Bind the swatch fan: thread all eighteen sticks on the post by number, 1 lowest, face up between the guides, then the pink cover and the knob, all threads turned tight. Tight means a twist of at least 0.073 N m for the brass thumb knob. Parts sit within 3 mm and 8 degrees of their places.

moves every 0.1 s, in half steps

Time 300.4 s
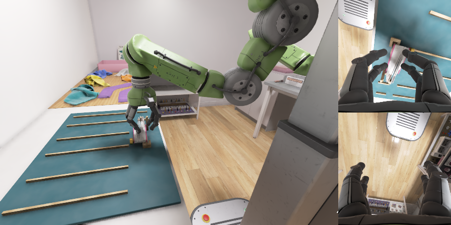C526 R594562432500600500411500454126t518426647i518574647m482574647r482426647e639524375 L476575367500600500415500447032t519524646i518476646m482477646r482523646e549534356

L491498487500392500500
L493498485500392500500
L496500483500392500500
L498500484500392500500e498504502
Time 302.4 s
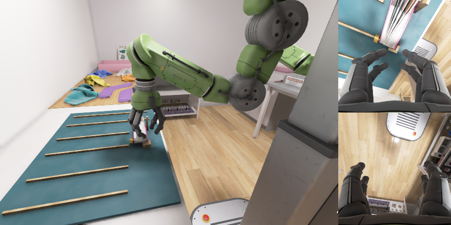C526 R594561432500600500411500454126t518426647i518574647m482574647r482426647e639524375 L481575360500600500583500555032t519524646i518476646m482477646r482523646e553538357

R502490500e500488500 L502488498e502488500
R502474498e500474500 L502472498e502476500
R500462498e500464500 L500462500e500468500
R500460498e500464500 L500462500e500466500
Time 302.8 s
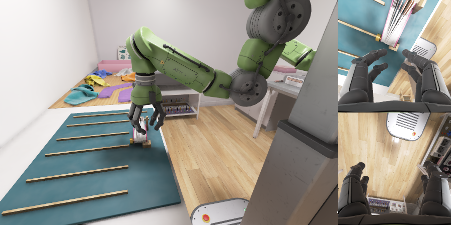C526 R594556432500600500411500454126t518426647i518574647m482574647r482426647e639519375 L481570360500600500583500555032t519524646i518476646m482477646r482523646e553533357

R500470500e500470500 L500472498e502468500
Re500484500 L500486498e504482500
hold
hold
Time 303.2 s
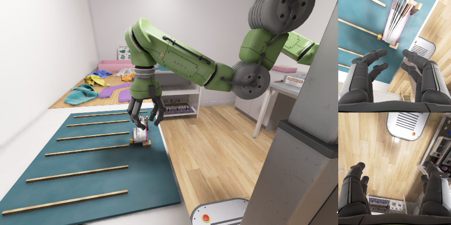C526 R594553432500600500411500454126t518426647i518574647m482574647r482426647e639515375 L481566359500600500583500555032t519524646i518476646m482477646r482523646e553529357

hold
L502500500500502500500
L500500500500510500500
L498500500500520500500
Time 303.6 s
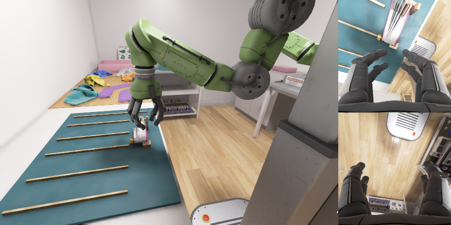C526 R594553432500600500411500454126t518426647i518574647m482574647r482426647e639515375 L481566360500600500585500552032t519524646i518476646m482477646r482523646e553529357

L494500499500540500500
L490500499500558500500
L486500499502568500500
L484502498502572498500
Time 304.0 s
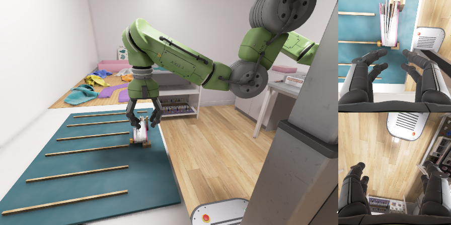C526 R594553432500600500411500454126t518426647i518574647m482574647r482426647e639515375 L478567360500600500599500516032t519524646i518476646m482477646r482523646e551528357

L480502500503574494500
L476502499505576488500
L472502499510578481500
L470504499515578475500
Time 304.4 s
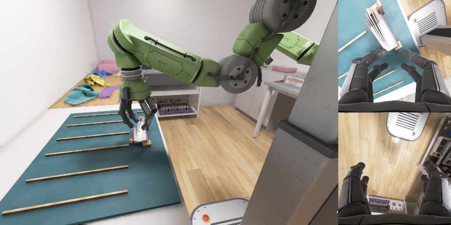C526 R594553432500600500411500454126t518426647i518574647m482574647r482426647e639515375 L474568360510599502591492459032t519524646i518476646m482477646r482523646e542523358

L470504499521576474500
L472506499525576474500
L472508499529574475500
L474512499531570475500
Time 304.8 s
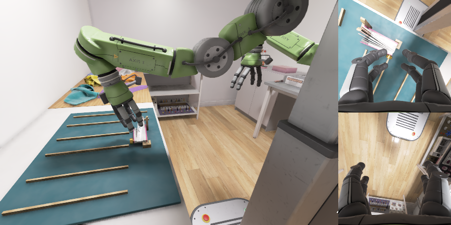C526 R594553432500600500411500454126t518426647i518574647m482574647r482426647e639515375 L467569360533594508552489415032t519524646i518476646m482477646r482523646e523512357

L478516500531558475500
L480520500529544473500
Re500502500 L486524499521526472500e406446494
L490526499513512471500e412460495
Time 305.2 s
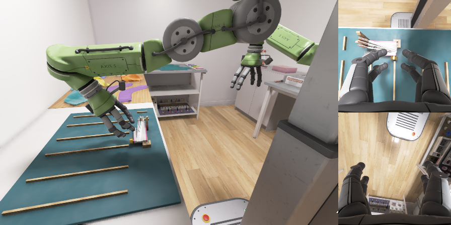C526 R594553432500600500411500454126t518426647i518574647m482574647r482426647e639515375 L463573360555583512520502402032t519524646i518476646m482477646r482523646e503502356

L496526502509504471500e418486493
R504500498 L500526500507502471500
L498522500507500473500
L498520500507500475500
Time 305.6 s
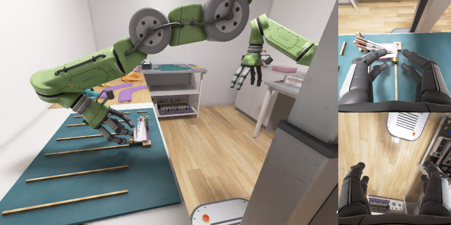C526 R594553432500600500411500454126t518426647i518574647m482574647r482426647e639516375 L462578360573567516518504402032t519524646i518476646m482477646r482523646e485500354

L498516498504502480500
L500510498503502486500
L504506500503500492500
hold
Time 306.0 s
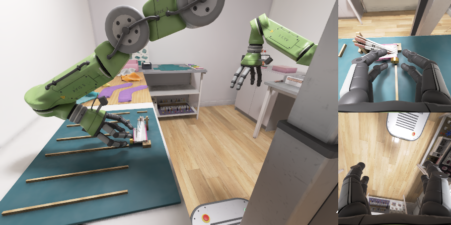C526 R594553432500600500411500454126t518426647i518574647m482574647r482426647e639516375 L462581360581557517518505402032t519524646i518476646m482477646r482523646e474499353

hold
L504500498
hold
hold
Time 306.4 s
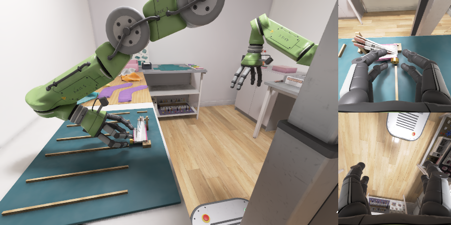C526 R594553432500600500411500454126t518426647i518574647m482574647r482426647e639516375 L462581360580557517518505402032t519524646i518476646m482477646r482523646e474500353

hold
hold
hold
hold
L504496498
